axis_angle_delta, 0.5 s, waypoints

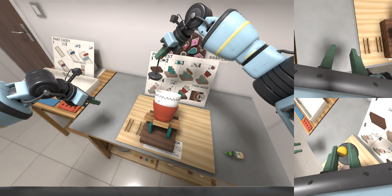R 689 -60 1095, 27 55 -79, 65 -71 -27, 21. L 526 249 954, 43 -32 -85, -59 -81 1, 34. Base. Head 0 47. Camera 179 0 1345, 68 0 -73, 0 -100 0

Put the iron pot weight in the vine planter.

right position: -5.9 -5.8 1.2; rotation: 0.41 0.44 0.80 33.9; gripper: 0.0
left position: 0.0 0.0 0.0
base: 0.0 0.0 0.0
